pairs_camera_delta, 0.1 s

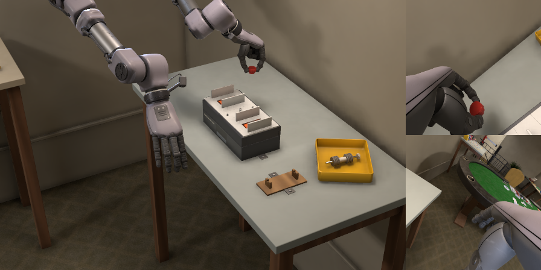R -76 47 1676, 2 84 55, 35 51 -79, 96, tips 15 -12 123, 26 105 124, 5 106 125, -16 106 122, -40 102 103. L 152 -210 2054, 2 84 54, -92 22 -31, 8, tips 14 -31 124, 22 -64 125, 5 -45 63, -12 -43 56, -28 -40 51. Base. Camera 1124, -2 -84 -55

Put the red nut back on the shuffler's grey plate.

R: position x=+0 y=+0 z=+0 rotation rx=+0.1 ry=+0.0 rz=+0.0 | L: position x=-3 y=+22 z=-36 rotation rx=+0.0 ry=-19.3 rz=-12.3 grip=-8 thumb thumb_x=+3 thumb_y=-15 thumb_z=-4 index index_x=-1 index_y=+15 index_z=-5 middle middle_x=+0 middle_y=+0 middle_z=+0 ring ring_x=+0 ring_y=+0 ring_z=+0 little little_x=+0 little_y=+0 little_z=+0 | base forward=+0 left=+0 turn_left=+0.0
